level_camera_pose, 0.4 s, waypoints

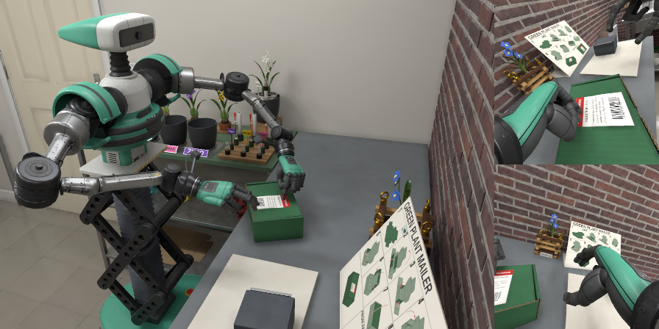R -32 627 975, 62 78 12, 71 -49 -50, 68, tips 15 5 124, 24 88 126, 6 88 125, -10 40 66, -21 39 59. L 97 708 1160, -19 93 -32, -43 21 88, 0, tips 21 -44 80, 17 -49 125, 6 -43 74, -10 -41 66, -22 -39 60. Base. Camera 1650, -2 45 89, 100 4 0
R492657494562578512571451450068t500500500i500500500m500500500r500500500l500500500 L524677540481593468457521588000t500500500i500500500m500500500r500500500l500500500 B500500500

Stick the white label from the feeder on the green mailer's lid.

R490651470542591498583460461068 L524678540481593469457521588000t500499500i499498501l500501501
